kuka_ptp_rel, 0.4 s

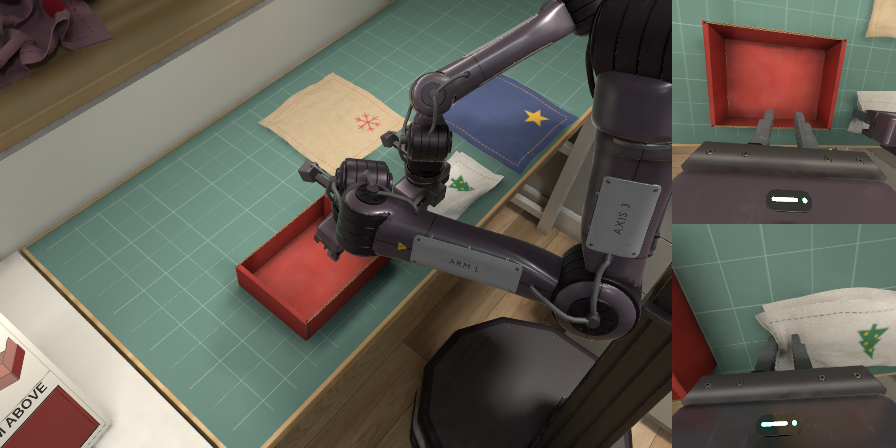R joints 39 -9 -84 44 -57 -45 -51, 356 86 13, 0 -5 -100, -3 -100 5, 21. L joints -18 8 21 105 -66 -66 -131, 364 298 118, 21 -8 -97, -1 -100 8, 30. Torso joints 921. Base. Camera -25 783 979, 39 -47 -79, -74 -67 3

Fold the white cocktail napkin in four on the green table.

R: PTP_REL {A1 0.07, A2 -1.61, A3 -0.04, A4 -2.50, A5 -1.04, A6 -1.35, A7 0.27}
R: GRIP(12.1)
L: PTP_REL {A1 -0.04, A2 -0.03, A3 -0.10, A4 0.12, A5 0.07, A6 -0.10, A7 0.03}
